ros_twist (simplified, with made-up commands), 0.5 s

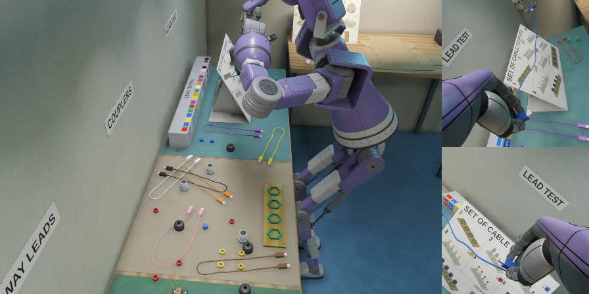R 365 -327 374, 0 0 -100, 98 17 0, 8, tips 14 34 124, 24 57 125, 6 58 125, -10 43 56. L 383 23 324, -1 0 -100, -50 87 0, 8, tips 15 -35 125, 23 -58 125, 7 -59 126, -11 -43 56. Base. Camera 317 1341 966, 9 -79 -60, -99 -11 -1

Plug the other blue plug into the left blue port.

right_twist: {linear: {x: 0.000, y: 0.000, z: 0.000}, angular: {x: 0.00, y: 0.00, z: 0.00}}
right_gripper: {position: 0.000}
right_thumb: {thumb_x: 0.003, thumb_y: 0.000, thumb_z: -0.002}
right_index: {index_x: 0.000, index_y: 0.000, index_z: 0.000}
right_middle: {middle_x: 0.000, middle_y: 0.000, middle_z: 0.000}
right_ring: {ring_x: 0.000, ring_y: 0.000, ring_z: 0.000}
left_twist: {linear: {x: 0.000, y: 0.000, z: 0.000}, angular: {x: 0.00, y: 0.00, z: 0.00}}
left_gripper: {position: 0.000}
left_thumb: {thumb_x: 0.002, thumb_y: -0.001, thumb_z: -0.001}
left_index: {index_x: 0.000, index_y: 0.000, index_z: 0.000}
left_middle: {middle_x: 0.000, middle_y: 0.000, middle_z: 0.000}
left_ring: {ring_x: 0.000, ring_y: 0.000, ring_z: 0.000}
cmd_vel: {linear: {x: 0.000, y: 0.000}, angular: {z: 0.000}}
